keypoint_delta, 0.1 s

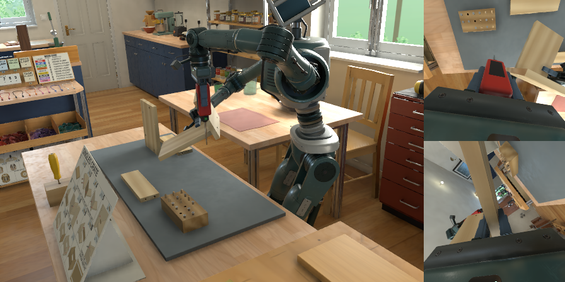R -78 537 1508, -1 1 -100, 45 90 0, 18. L -49 358 1275, 1 100 -1, -21 1 98, 42. Base. Camera 737, -2 37 93, 100 5 0

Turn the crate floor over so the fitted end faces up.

R509493501505513500496476499 L501499500502499491497499510 B500500500
